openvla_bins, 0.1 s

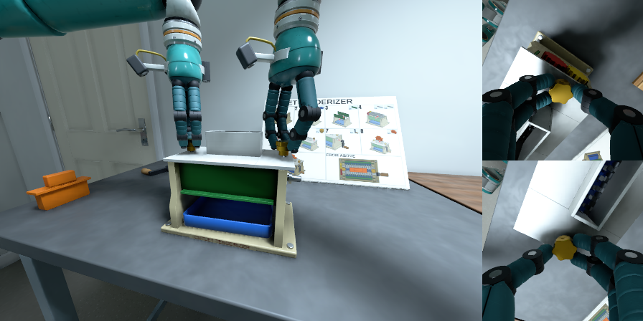R 75 -32 262, -1 97 24, -29 -23 93, 19, tips 0 -19 146, 12 20 147, -12 16 146. L -97 -43 306, -1 97 25, -29 -24 93, 19, tips 0 19 146, 12 -17 147, -12 -18 147. Base. Head 29 14. Camera 188, 0 -97 -24

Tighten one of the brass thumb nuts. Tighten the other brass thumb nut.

129 128 128 128 132 128 7 128 132 127 128 123 127 128 125 127 128 127 128 128 132 129 6 128 122 125 128 132 126 128 132 126 128 128 128 128 128
